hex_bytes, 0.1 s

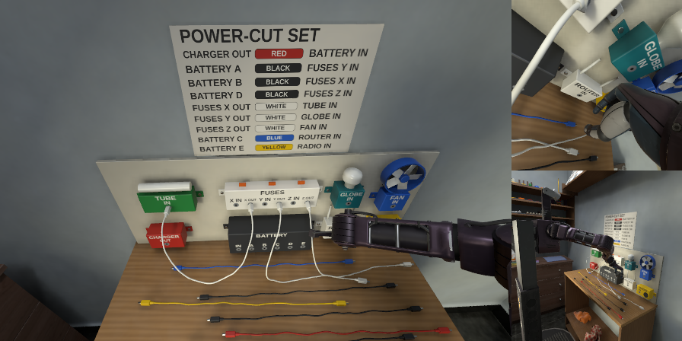R 261 574 406, 21 98 -2, 41 -6 91, 12, tips 13 22 104, 13 57 105, 5 37 62, -8 34 55, -18 33 50. Base. Head -8 38. Camera 1517, 0 61 79, 100 0 0

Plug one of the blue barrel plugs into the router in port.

7E88408A97B26C86D1DAD800800800800800800800800800800800800800800800800800800800800
